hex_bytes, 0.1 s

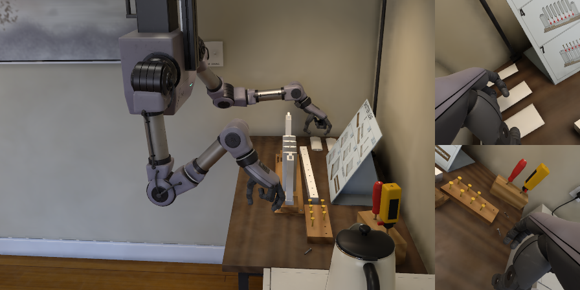R 109 697 1262, -14 99 -3, 97 13 -19, 54, tips 15 12 124, 24 81 126, 5 81 125, -11 40 66, -27 38 59. L 422 785 2046, -1 100 -8, -99 0 13, 35, tips 16 -12 113, 24 -81 115, 5 -44 74, -11 -40 66, -27 -38 59. Base. Camera 853, -1 37 93, 100 3 0

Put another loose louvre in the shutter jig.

8008008008008008006FE8008008008008008008008008008008008008008008007C87FA8328047BA80EA07800800800800800800800800800800800800800800800800800800
